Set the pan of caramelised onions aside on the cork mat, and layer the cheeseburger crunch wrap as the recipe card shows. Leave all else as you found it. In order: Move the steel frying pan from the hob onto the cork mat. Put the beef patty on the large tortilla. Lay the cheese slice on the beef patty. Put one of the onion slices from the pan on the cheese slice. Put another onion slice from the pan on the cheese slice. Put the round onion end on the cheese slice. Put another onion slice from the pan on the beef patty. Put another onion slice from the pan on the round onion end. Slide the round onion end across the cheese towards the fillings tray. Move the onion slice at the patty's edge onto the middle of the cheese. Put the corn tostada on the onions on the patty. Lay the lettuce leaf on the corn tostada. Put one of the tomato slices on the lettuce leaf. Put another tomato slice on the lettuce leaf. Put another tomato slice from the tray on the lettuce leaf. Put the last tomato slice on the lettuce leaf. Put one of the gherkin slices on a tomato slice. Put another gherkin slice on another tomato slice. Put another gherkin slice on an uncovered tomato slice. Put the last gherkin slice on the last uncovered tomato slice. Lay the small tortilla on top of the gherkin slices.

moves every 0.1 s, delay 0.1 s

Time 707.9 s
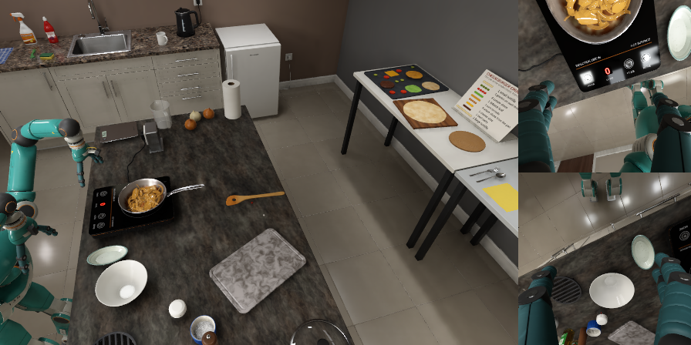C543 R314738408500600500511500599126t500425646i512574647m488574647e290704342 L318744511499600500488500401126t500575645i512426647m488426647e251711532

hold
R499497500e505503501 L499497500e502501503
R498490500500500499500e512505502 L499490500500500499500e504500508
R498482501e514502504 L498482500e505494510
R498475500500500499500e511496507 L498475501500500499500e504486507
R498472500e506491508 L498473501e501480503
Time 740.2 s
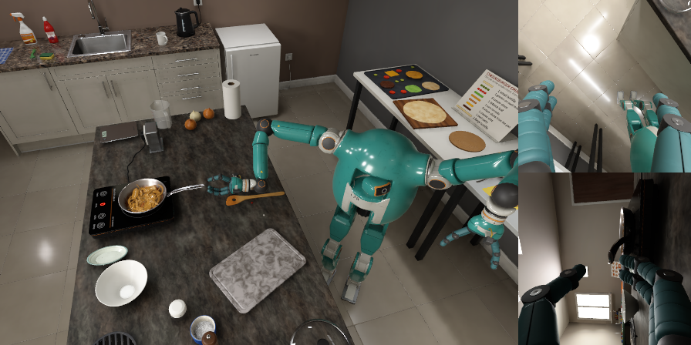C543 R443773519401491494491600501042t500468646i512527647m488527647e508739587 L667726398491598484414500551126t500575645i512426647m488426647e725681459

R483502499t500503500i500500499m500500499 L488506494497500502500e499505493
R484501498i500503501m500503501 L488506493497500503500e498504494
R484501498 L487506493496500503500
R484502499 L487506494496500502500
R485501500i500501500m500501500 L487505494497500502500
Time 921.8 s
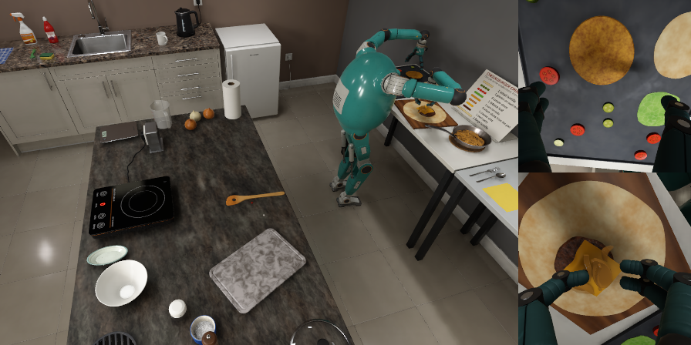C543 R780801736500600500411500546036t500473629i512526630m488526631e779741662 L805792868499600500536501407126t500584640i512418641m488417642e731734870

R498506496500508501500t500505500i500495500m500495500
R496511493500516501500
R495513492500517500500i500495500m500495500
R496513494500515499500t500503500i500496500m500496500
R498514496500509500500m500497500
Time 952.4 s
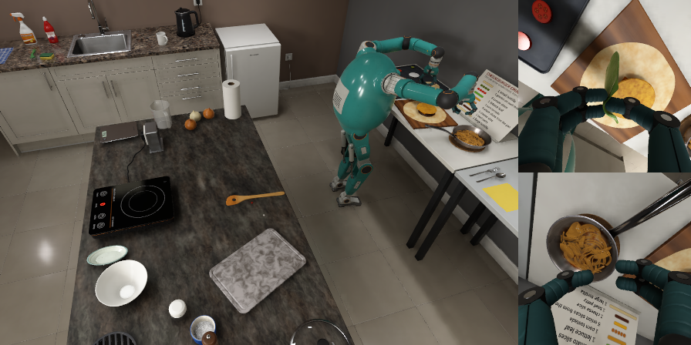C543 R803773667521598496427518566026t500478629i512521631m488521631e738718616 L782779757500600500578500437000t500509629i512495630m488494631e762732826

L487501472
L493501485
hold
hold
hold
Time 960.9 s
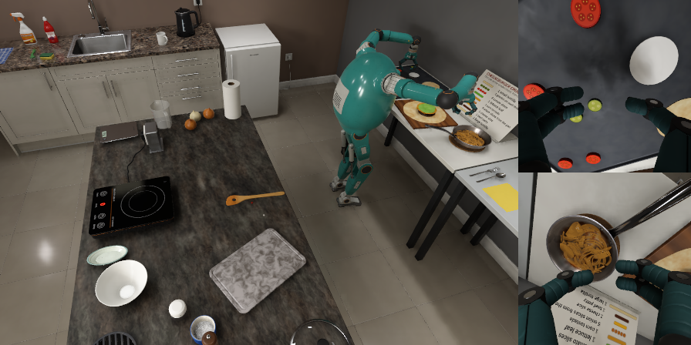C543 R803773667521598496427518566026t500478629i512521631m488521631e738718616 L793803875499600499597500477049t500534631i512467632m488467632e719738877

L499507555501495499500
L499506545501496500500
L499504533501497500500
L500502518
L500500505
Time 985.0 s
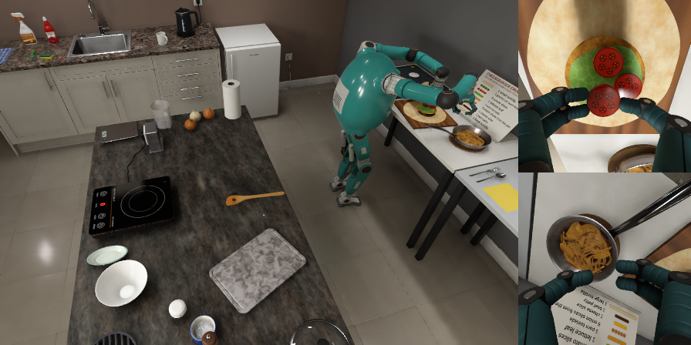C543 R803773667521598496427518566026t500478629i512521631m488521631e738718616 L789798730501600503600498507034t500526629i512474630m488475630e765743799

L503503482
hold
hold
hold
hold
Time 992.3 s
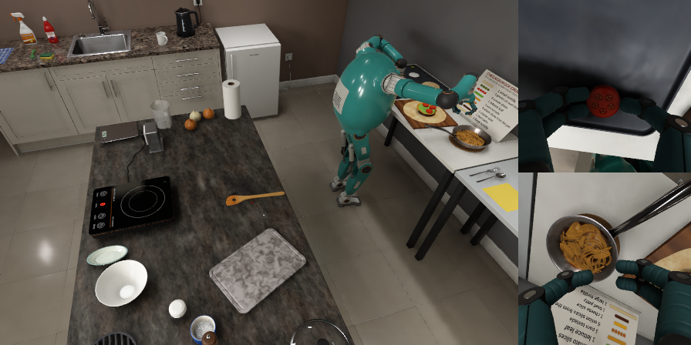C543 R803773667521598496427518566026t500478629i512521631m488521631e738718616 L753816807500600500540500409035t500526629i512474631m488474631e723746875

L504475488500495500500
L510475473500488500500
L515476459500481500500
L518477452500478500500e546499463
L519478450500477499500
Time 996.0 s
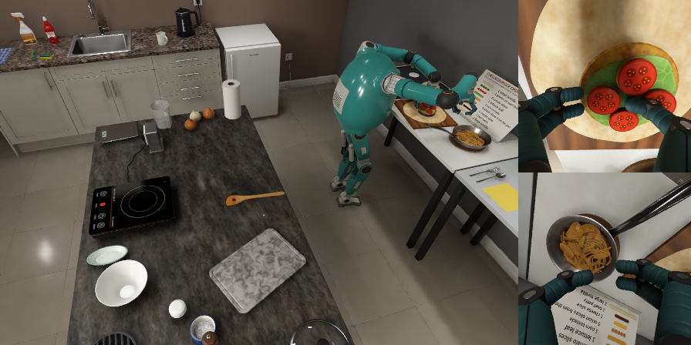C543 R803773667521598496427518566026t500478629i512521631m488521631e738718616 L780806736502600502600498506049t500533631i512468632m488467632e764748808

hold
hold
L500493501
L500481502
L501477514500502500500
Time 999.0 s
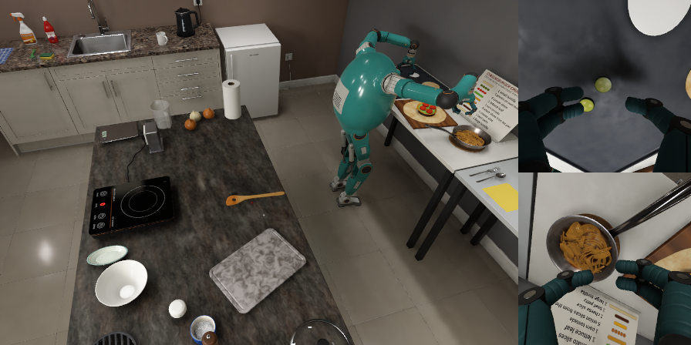C543 R803773667521598496427518566026t500478629i512521631m488521631e738718616 L787805856500600500585500448049t500534631i512467632m488467632e716738879

L500513499t500498500i500501500m500501500
L501526499t500493498i500506499m500506499
L500529499t500498499i500502500m500502500
L500524499t500493497i500506498m500506498
L500518500t500501500i500501499m500501499
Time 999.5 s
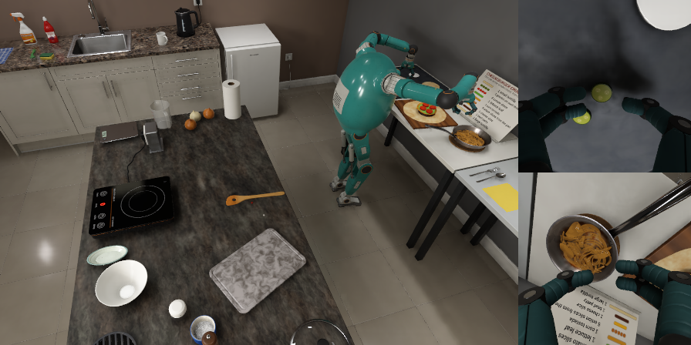C543 R803773667520598496427518566026t500478629i512521631m488521631e738718616 L787816855500600500585501448041t500529629i512471631m488471631e717743878

L500511500t500501500
L500505500
L500502500
hold
hold
L500501500
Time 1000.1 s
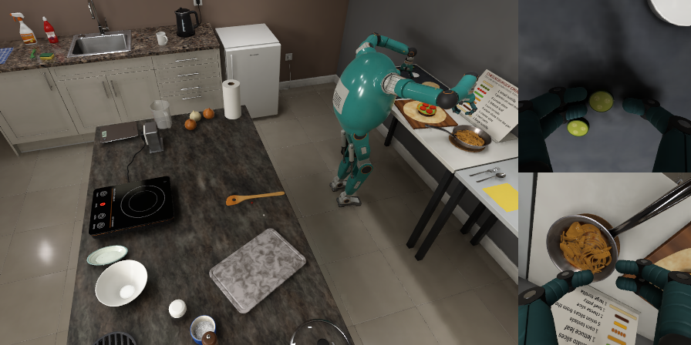C543 R803773667521598496427518566026t500478629i512521631m488521631e738718616 L787819855500600500585500448041t500530629i512472630m488471630e717745878

L500502500
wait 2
Lt500491500i500508500m500508500
Lt500488500i500512500m500512500
Lt500489500
Lt500492500i500510500m500510500
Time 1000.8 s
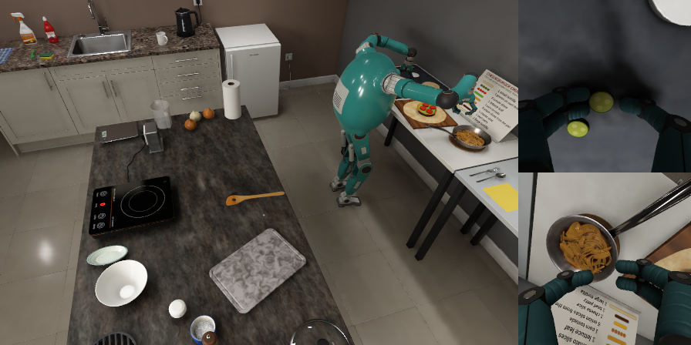C543 R803773667521598496427518566026t500478629i512521631m488521631e738718616 L787820855500600500585500448029t500524629i512477630m488477630e717745878

Lt500505500i500499500m500499500
Lt500504499i500501499m500501499
Lt500503498
Lt500498499i500504499m500504499
hold
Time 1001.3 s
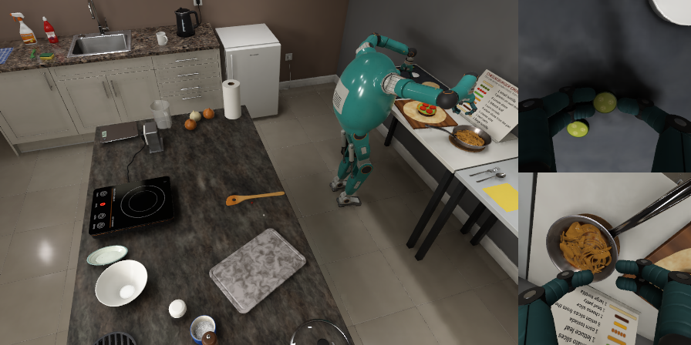C543 R803773667520598496427518566026t500478629i512521631m488521631e738718616 L787820855500600500585500448024t500523629i512483630m488482630e717745878

hold
Lt500497500
L500496500
L500489500t500497499
L501481497t500497499i500503500m500503500
L501477490500499500500e502487500
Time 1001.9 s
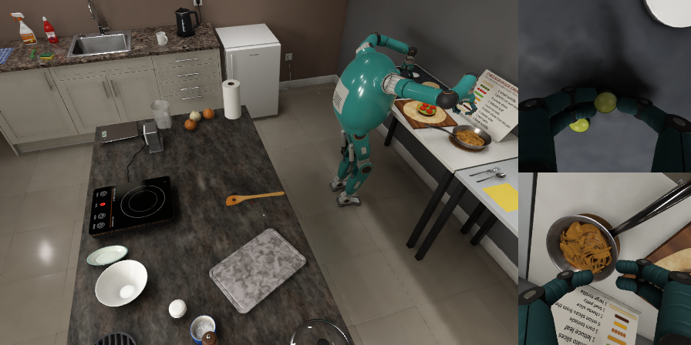C543 R803773667521598496427518566026t500478629i512521631m488521631e738718616 L787815855500600500585500448022t500522629i512483630m488483630e717743878

L502477477500496500500
L503480461500494500500
L504483448500493500500
L504484444500492500500
L505484443500492500500
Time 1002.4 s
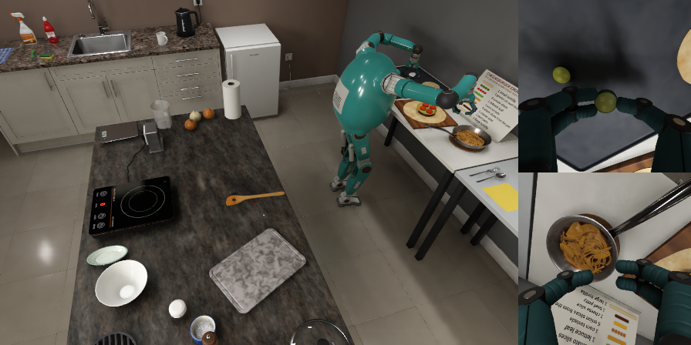C543 R803773667521598496427518566026t500478629i512521631m488521631e738718616 L788805836501600501590500456021t500522629i512484631m488484631e723740875

L505484443500492500500t500496499i500503499m500503499
L505486443499493500500
L505489443499493500500
L504491443500493500500
L504493442500493500500
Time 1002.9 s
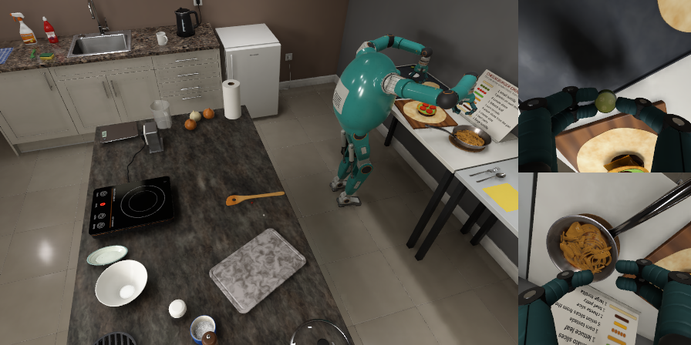C543 R803773667521598496427518566026t500478629i512521631m488521631e738718616 L791798804501600501595499470020t500521630i512485631m488484631e740741863

L505495442500493500500
L505496442500492500500
L505497441500491499500
L505499442500491499500
L505500442499491499500
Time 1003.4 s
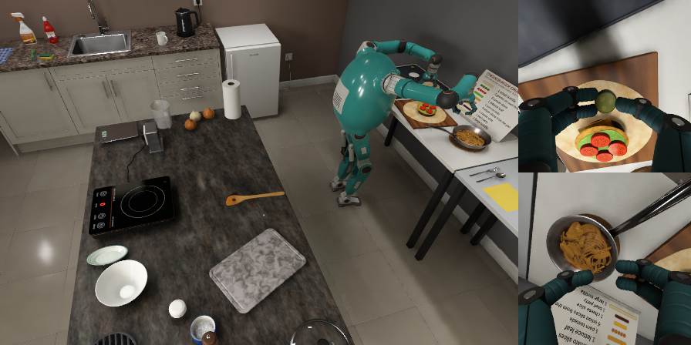C543 R803773667521598496427518566026t500478629i512521631m488521631e738718616 L794795769501600502599499486020t500521630i512485631m488484631e759742834

L505501441499491499500
L505502442500491500500
L505502442500491500500
L504502448500492499500
L503502459500494499500
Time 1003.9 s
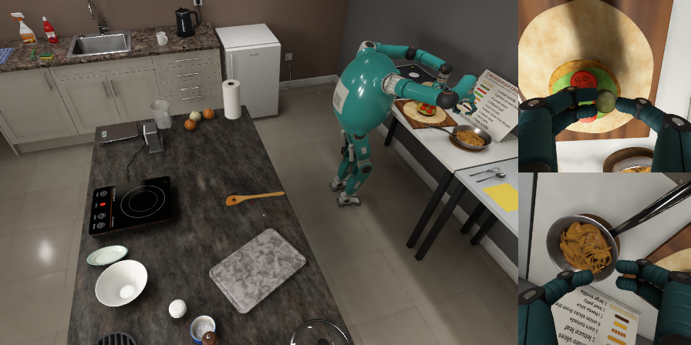C543 R803773667521598496427518566026t500478629i512521631m488521631e738718616 L797796737502600502600498503019t500521630i512485631m488484631e765742804

L502502474
L501501490
L500500499
hold
hold
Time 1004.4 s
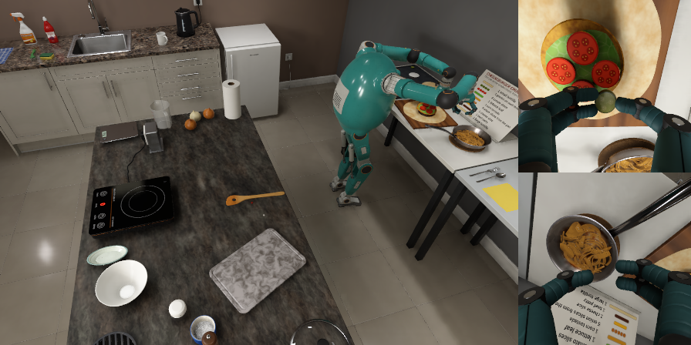C543 R803773667521598496427518566026t500478629i512521631m488521631e738718616 L797797730502600502600498506019t500521630i512485631m488484631e765741797

L500505507500499500500
L499509514
L499511515
L499510512
L499510506
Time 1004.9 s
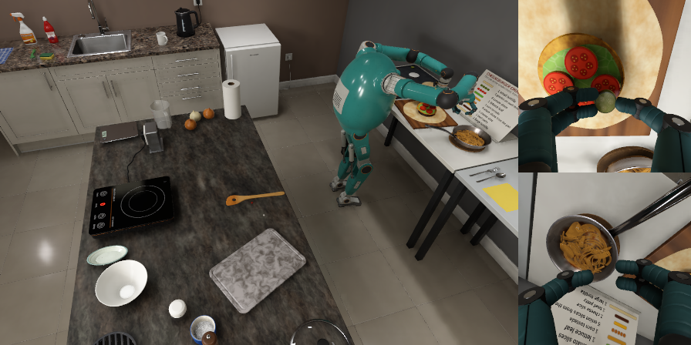C543 R803773667521598496427518566026t500478629i512521631m488521631e738718616 L797801736502600502600498507019t500521630i512485631m488484631e765744803

L499509502
L500505500
hold
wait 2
Lt500499499i500501499m500502499
Lt500501500i500501500m500501500
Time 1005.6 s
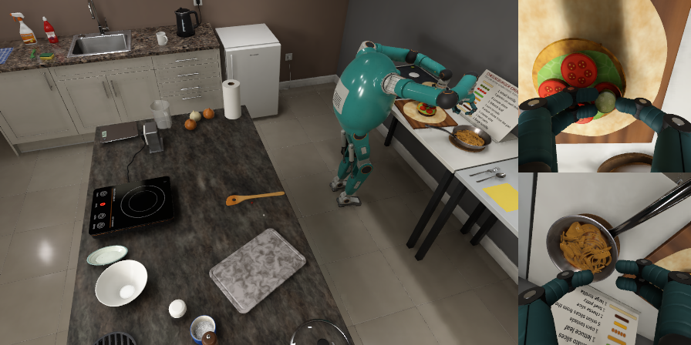C543 R803773667521598496427518566026t500478629i512521631m488521631e738718616 L796803736502600502600498507019t500521630i512485631m488484631e764745804

Lt500502500i500498500m500498500
Lt500503500i500497500m500497500
Lt500504500i500495500m500495500
Lt500507500i500490500m500490500
Lt500505500i500490500m500490500
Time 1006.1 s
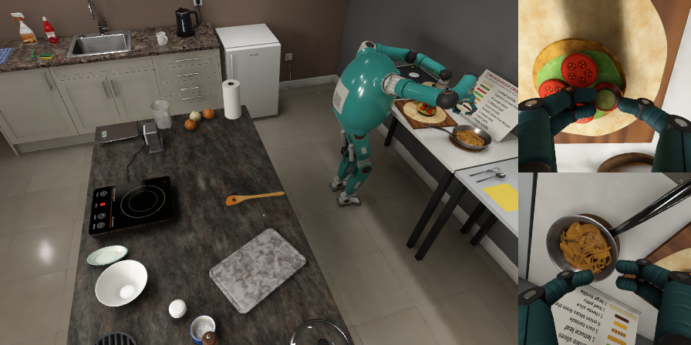C543 R803773667521598496427518566026t500478629i512521631m488521631e738718616 L796803736502600502600498507027t500525630i512481631m488481631e764745803

hold
hold
hold
hold
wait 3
L499493501
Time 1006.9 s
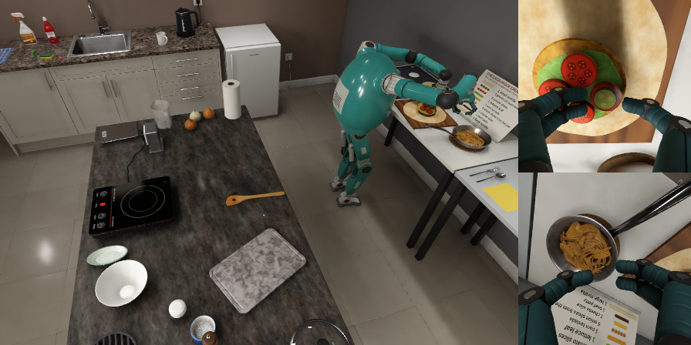C543 R803773667521598496427518566026t500478629i512521631m488521631e738718616 L796803736502600502600498507040t500530630i512472631m488472631e764745803

L498480503
L495477516
L488486536
L483495551
L481499556
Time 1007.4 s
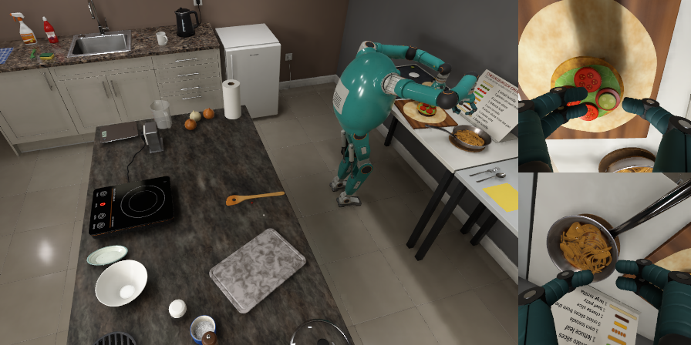C543 R803773666521598496427518566026t500478629i512521631m488521631e738718616 L794796744503600502600497507040t500530630i512472631m488472631e764742813

L480500557
L480500556500500501500
L481500556
L481500557
L480500557
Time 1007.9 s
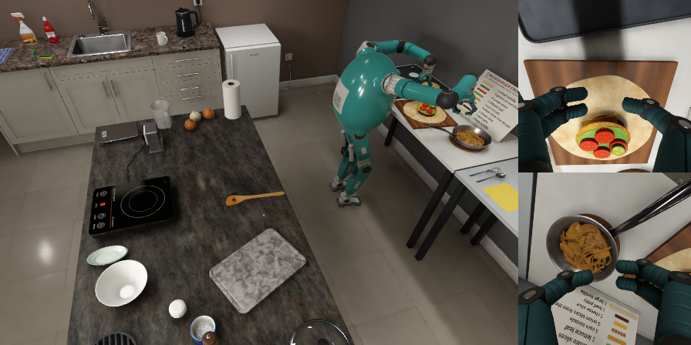C543 R803773667521598496427518566026t500478629i512521631m488521631e738718616 L782795779502600501600498507040t500530630i512472631m488472631e750742850

L480500556
L480501555500500501500
L480502555
L479503555
L478503556
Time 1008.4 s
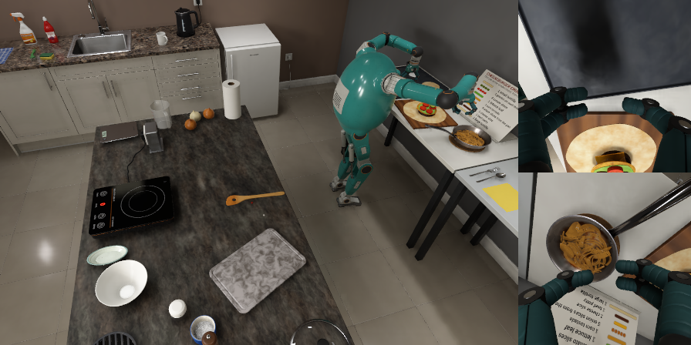C543 R803773667521598496427518566026t500478629i512521631m488521631e738718616 L770796810502600501600498507040t500530630i512472631m488472631e725738874

L478504555
L478505555
L477505554
L476506554500500501500
L476507554
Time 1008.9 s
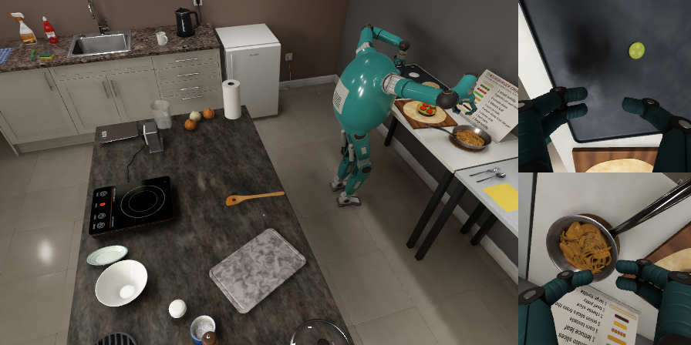C543 R803773667521598496427518566026t500478629i512521631m488521631e738718616 L758799840501600501600499507040t500530630i512472631m488472631e695727884

L476508554
L475509553
L474510553500500500500
L477509547
L482507537
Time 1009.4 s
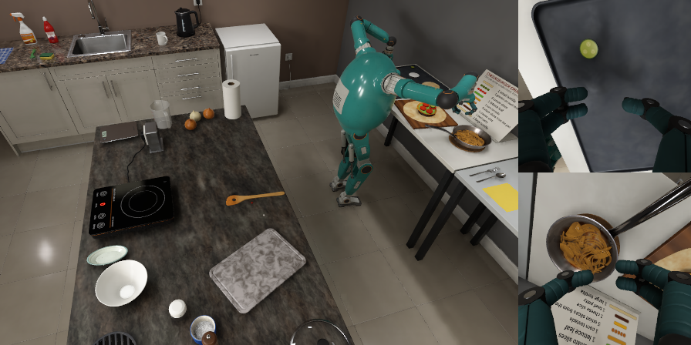C543 R803773667521598496427518566026t500478629i512521631m488521631e738718616 L745803867500600500600500507040t500530630i512472631m488472631e678714882

L488505523
L494502510
hold
hold
L500514498i500499500
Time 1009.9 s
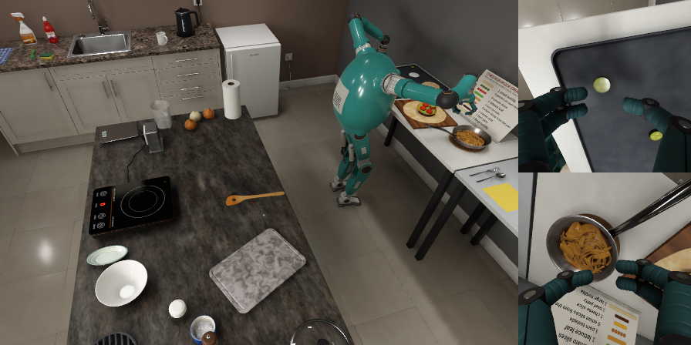C543 R803773667521598496427518566026t500478629i512521631m488521631e738718616 L739805878500600500600500507040t500530630i512472631m488472631e674710880

L499527497
L499529498
L500524499
L500518499
L500511500
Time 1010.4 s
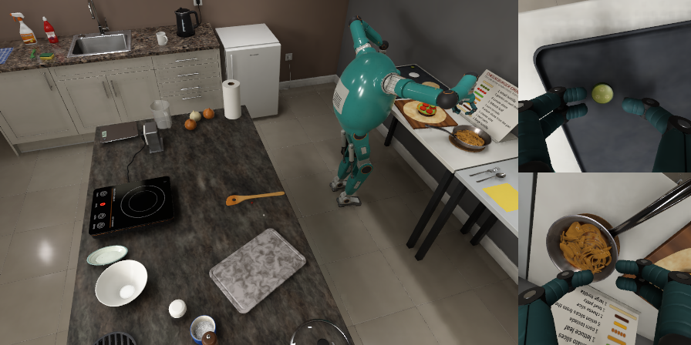C543 R803773667521598496427518566026t500478629i512521631m488521631e738718616 L739817877500600500600500507041t500530630i512471631m488472631e677716882

L500506501
L500502500
Lm500499500
Li500499500
Lt500495500i500504500m500504500
Lt500488500i500512500m500512500
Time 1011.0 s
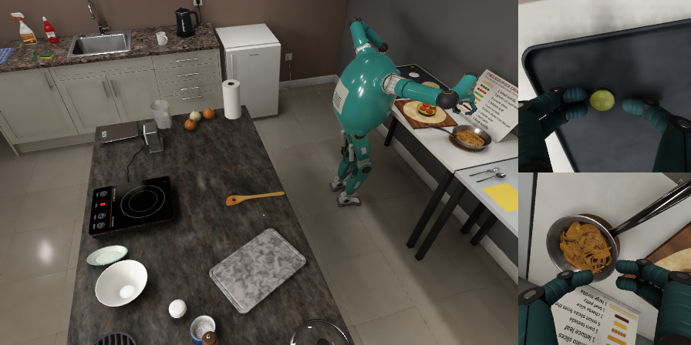C543 R803773667521598496427518566026t500478629i512521631m488521631e738718616 L739820877500600500600500507041t500530630i512471630m488472630e678718883

Lt500488500
Lt500491500i500512500m500511500
Lt500506500i500499500m500505500
Lt500504498i500501499m500500499
Lt500502497i500501498m500500498
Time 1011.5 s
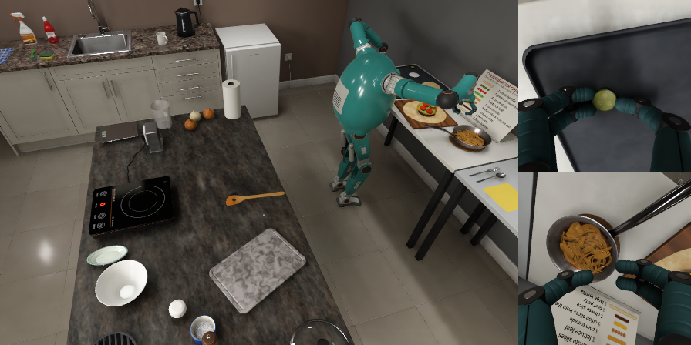C543 R803773667521598496427518566026t500478629i512521631m488521631e738718616 L739820877500600500600500507025t500524630i512480631m488483631e678718883

Lt500497499i500504499m500502499
hold
hold
Li500503500m500502500
L500499500t500497499i500503499
L500493500m500502499
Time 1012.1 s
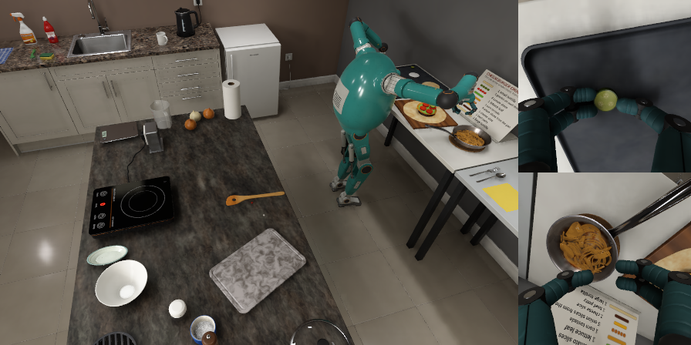C543 R803773667521598496427518566026t500478629i512521631m488521631e738718616 L739820877500600500600500507022t500523629i512482631m488484630e678718883

L500485499i500504499m500503499
L503479495t500497499
L507476488
L515477475
L522481462
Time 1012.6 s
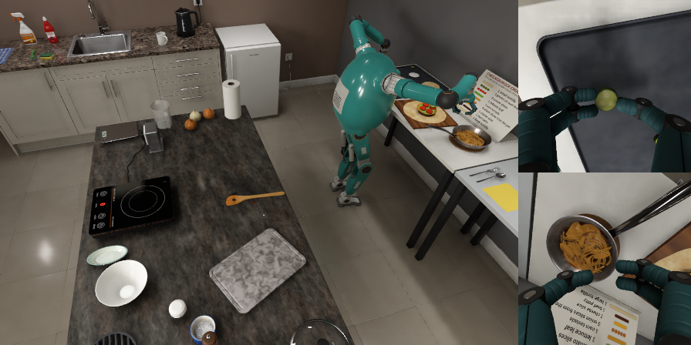C543 R803773667521598496427518566026t500478629i512521631m488521631e738718616 L741810873500600501600500507020t500522629i512484631m488485630e676714882

L526483454
Re500501500 L527482452e530519505
L526483451
L525485450
L523488449
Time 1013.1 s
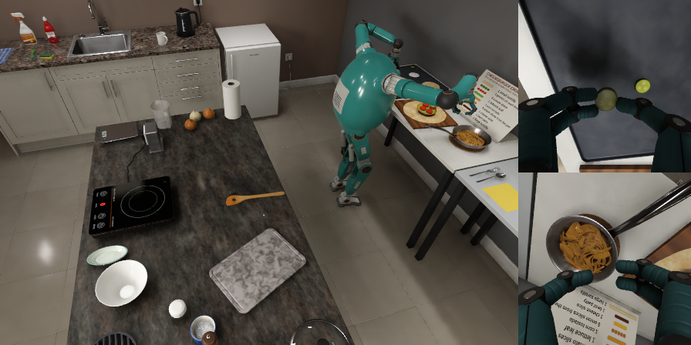C543 R803773667520598496427518566026t500478629i512521631m488521631e738718616 L755800848500600501600500507020t500522629i512484631m488486630e690723884

L522491448
L520493447e551519486
L519495445e553516480
L518496445
L517499445500500500500
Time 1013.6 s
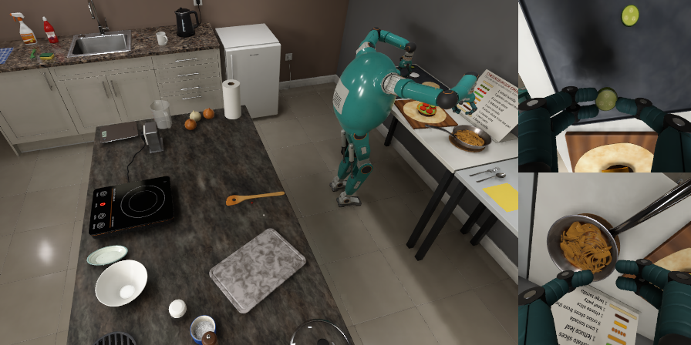C543 R803773667521598496427518566026t500478629i512521631m488521631e738718616 L767795818501600501600499507020t500522629i512484631m488486630e717735878

L517498445500500499500
L516499445
L515500445
L515500444
L514501444
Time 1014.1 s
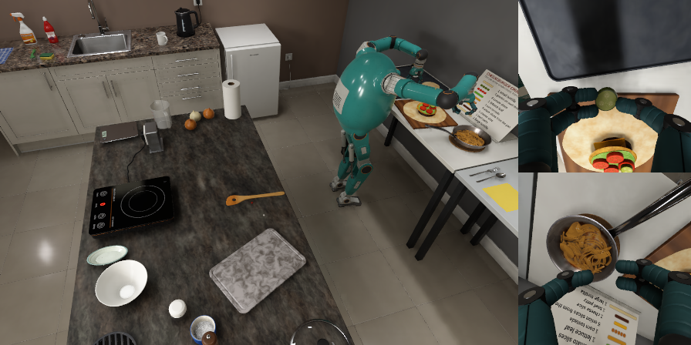C543 R803773667521598496427518566026t500478629i512521631m488521631e738718616 L777795784501600501600499507020t500522629i512484631m488486630e748743853

L514502444500500499500
L514502444
L513502444
L513502444
L513502446
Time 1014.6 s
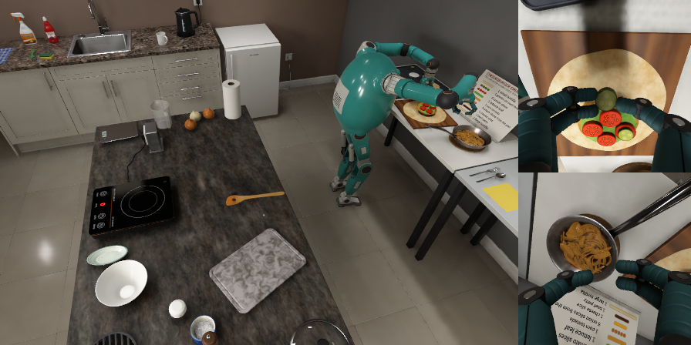C543 R803773667521598496427518566026t500478629i512521631m488521631e738718616 L784796753502600502600498507020t500522629i512484631m488486630e762744823

L511502456
L508502467i500502499m500501500
L504501482
hold
L500499501500500499500
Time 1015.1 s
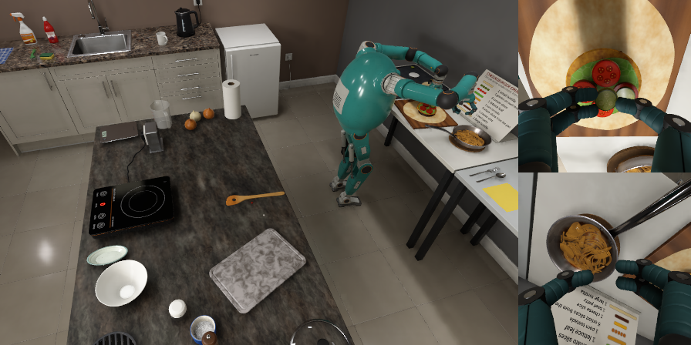C543 R803773667521598496427518566026t500478629i512521631m488521631e738718616 L788797738502600502600498507019t500521629i512484631m488486630e765743808

hold
L500501501
L500505506
L500509512
L500511512
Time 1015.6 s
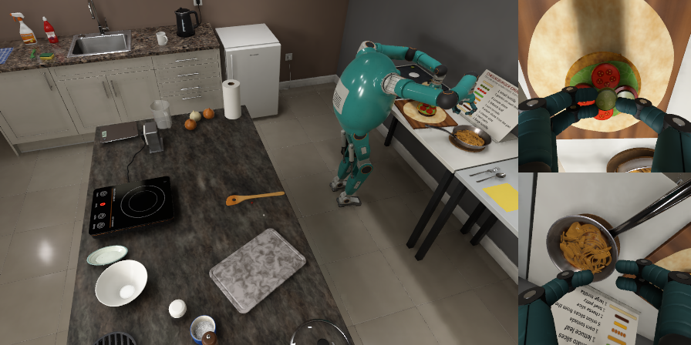C543 R803773667521598496427518566026t500478629i512521631m488521631e738718616 L788799741503600502600497507019t500521629i512484631m488486630e764744811

L499511509
L499510505
L500509502
L500505500
hold
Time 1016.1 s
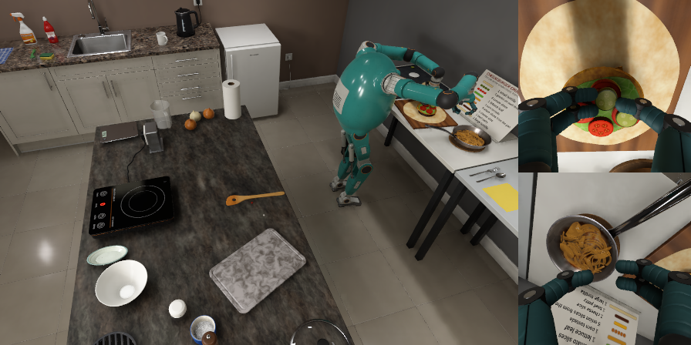C543 R803773667521598496427518566026t500478629i512521631m488521631e738718616 L788803743503600502600497507019t500521629i512484631m488486630e764747814

L500500500
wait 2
Lt500499500i500501500m500501500
Lt500501500i500499500m500499500
Lt500502500i500498500m500498500
Lt500504500i500496500m500496500
Lt500507500i500491500m500490500
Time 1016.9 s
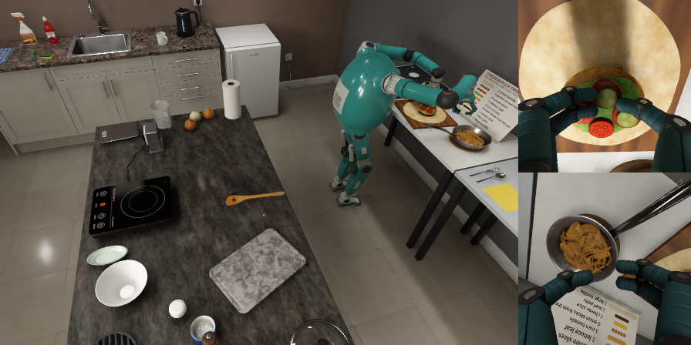C543 R803773667521598496427518566026t500478629i512521631m488521631e738718616 L788804743503600502600497507022t500523629i512483631m488485631e764747814

Lt500507501i500490500m500488500
Lt500504500
hold
hold
hold
hold
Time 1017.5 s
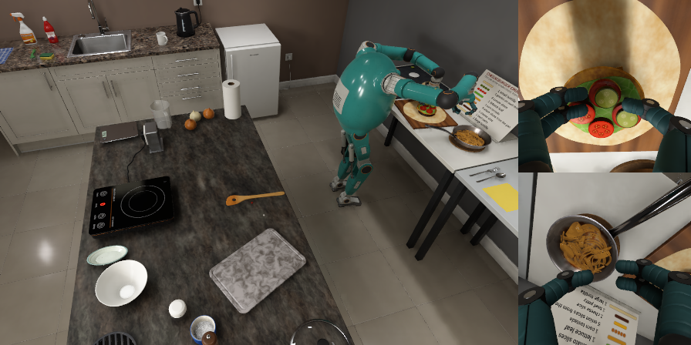C543 R803773667521598496427518566026t500478629i512521631m488521631e738718616 L788804743503600502600497507040t500529629i512472631m488472631e764747814

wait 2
L500498500
L500487502
L499476507
L496480524
L495490543500500501500
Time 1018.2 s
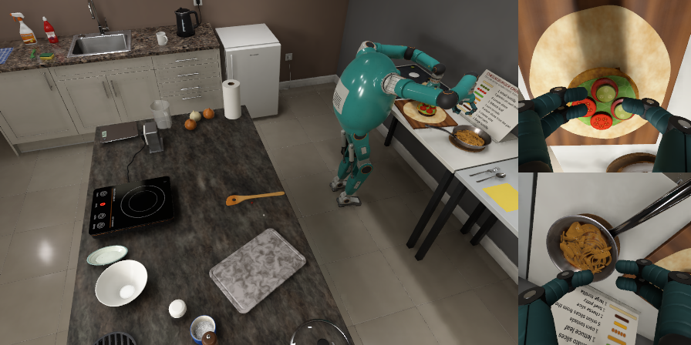C543 R803773667521598496427518566026t500478629i512521631m488521631e738718616 L787797746503600502600497506040t500529629i512472631m488472631e764744815

L494497554
L493499557
L492500557
L492501556
L493503557500500501500
